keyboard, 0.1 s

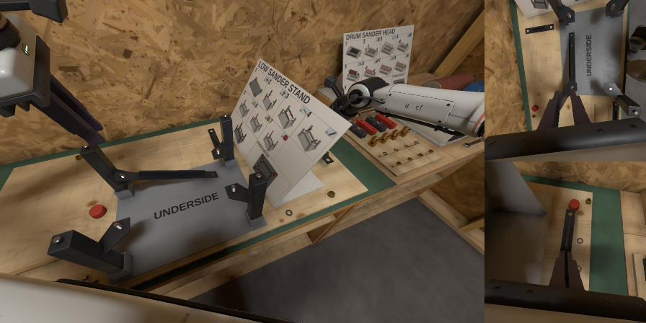R 248 432 519, -18 87 47, 93 0 36, 3. L -288 221 268, -3 97 23, 44 23 -87, 22. Base. Head 9 49. Camera 506, 0 75 66, 100 0 0

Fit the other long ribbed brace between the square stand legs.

R> x3
